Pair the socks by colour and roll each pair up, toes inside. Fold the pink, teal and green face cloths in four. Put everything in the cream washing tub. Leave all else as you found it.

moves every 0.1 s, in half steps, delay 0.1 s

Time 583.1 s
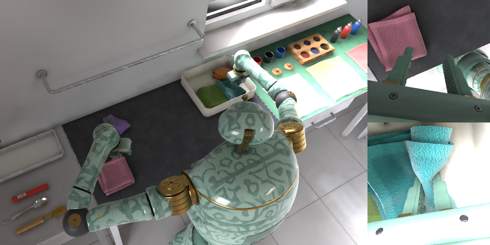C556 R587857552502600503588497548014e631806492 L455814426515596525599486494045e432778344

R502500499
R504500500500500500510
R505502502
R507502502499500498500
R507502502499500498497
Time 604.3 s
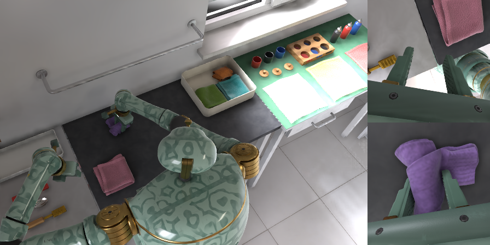C556 R443860486484599499432489572039e513798449 L410814401516596525599486493045e386778319

hold
R502500499498500501490
R502498499498500501490
R501498497500500500500
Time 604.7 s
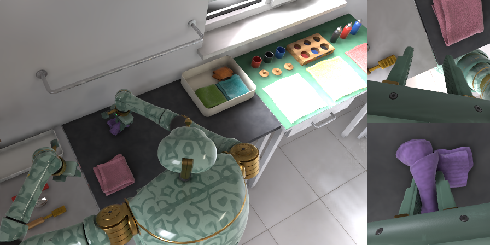C556 R443860486484599499432490572020e514798449 L410814401516596525599486493045e386778319

hold
hold
hold
R500500500500500500497
hold
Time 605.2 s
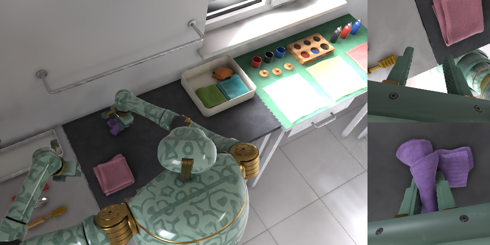C556 R443860486484599499432490572020e514799449 L410814401516596525599486493045e386778319

hold
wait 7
R499500498500500500495
hold
hold
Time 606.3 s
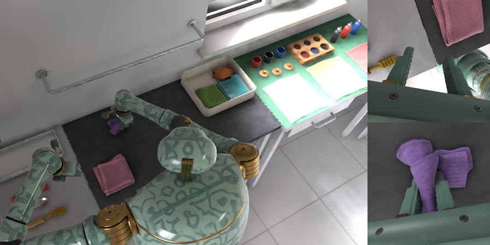C556 R443860486484599499432490572016e514799449 L410814401516596525599486493045e386778319

hold
hold
R502498499
hold
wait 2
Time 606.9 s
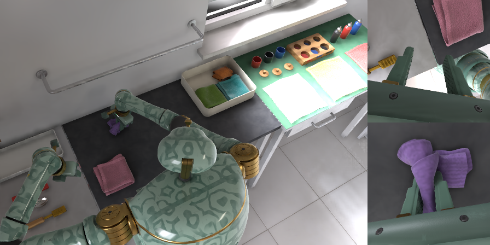C556 R443860486484599499432490572016e514799449 L410814401516596525599486493045e386778319

R500494500
R502490499
R503482501
R504476500
R504466500
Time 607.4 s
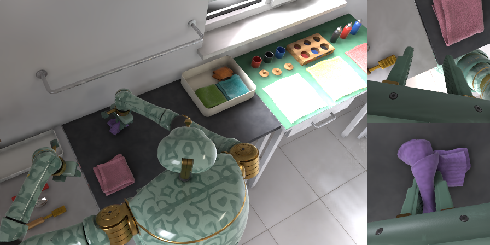C556 R443858486484599499432490572016e515799450 L410814401516596525599486493045e386778319

R504464500
R506460500
R511460502
R521458505503500501500
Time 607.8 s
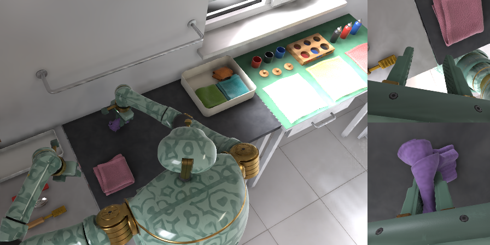C556 R444851486484599499432490572016e517799452 L410814401516596525599486493045e386778319

R531456508505502502500
R542454510505504502500
R551452510505504502500
R554450512505504502500
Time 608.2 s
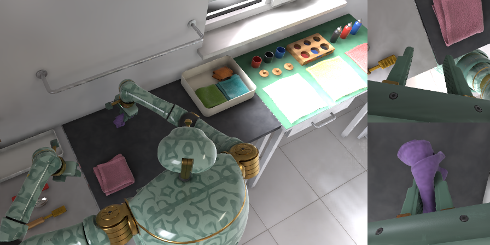C556 R450842487483598502433487573016e524803456 L410814401516596525599486493045e386778319

R554450512505504502500
R554450513505504502500
R554450513505502502500
R556452513505502502500
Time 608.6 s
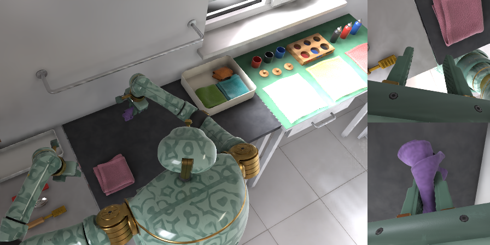C556 R461832490480598507436482574016e535805462 L410814401516596525599486493045e386778319

R559454514507504502500
R563460519505504502500
R564466523505504502500
R571476529505504502500
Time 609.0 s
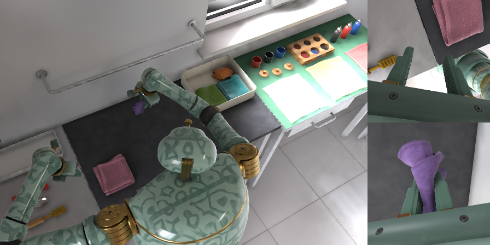C556 R473823493479597512438477575016e546803467 L410814401516596525599486493045e386778319

R575486533505504502500
R577492535503504501500e565506507
R580494536503504501500e563508504
R581496538503504501500e565508501
